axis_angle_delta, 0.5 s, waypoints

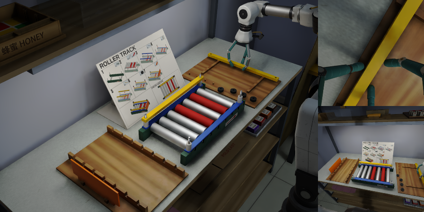R 590 -558 851, 0 0 -100, 0 100 0, 50, tips 0 -22 200, 31 18 199, -31 18 200. Base. Camera -110 938 1815, 51 -61 -61, -77 -64 -1

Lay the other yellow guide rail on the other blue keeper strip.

position: 0.0 0.0 3.0; thumb: 0.0 0.0 0.0; index: -0.1 0.0 0.0; middle: 0.0 0.1 0.0
base: 0.0 0.0 0.0
